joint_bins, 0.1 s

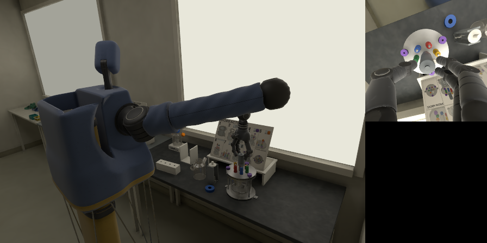R joints 117 56 -124 117 -72 9 72, 662 -377 270, 0 3 -100, 25 97 3, 44, tips 0 -33 176, 15 33 178, -15 33 178. Torso joints 809. Base. Camera -449 -1109 954, 63 71 -33, 73 -68 -6

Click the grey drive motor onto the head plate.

131 128 128 128 126 131 128 94 128 128 128 128 127 128 128 128 128 128 128 128 128
